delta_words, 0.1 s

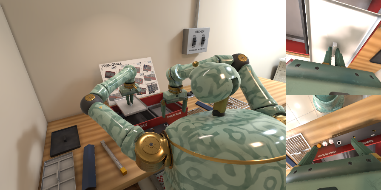R 146 414 647, 0 100 0, -94 0 -35, 110. L -100 436 816, -7 99 15, -89 1 -45, 11. Base. Camera 606, -2 43 90, 100 4 0

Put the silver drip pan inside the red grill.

R right 0 L right 2 down 1 near 6 close 11 B500500500
